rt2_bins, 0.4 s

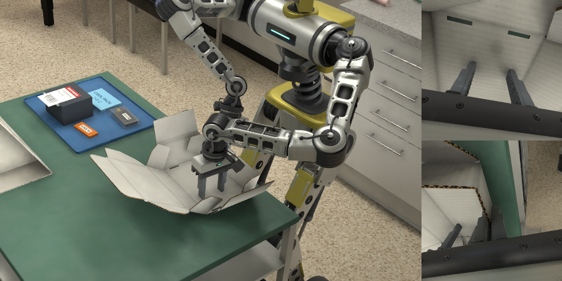R 333 32 37, 36 21 -91, -93 9 -34, 3. L 444 117 15, 0 -3 -100, 99 -10 0, 52. Base. Camera 1344 1138 1093, -55 -63 -56, -77 63 4

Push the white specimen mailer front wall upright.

0 131 127 128 128 143 128 255 129 128 184 123 131 130 124 128 128 128
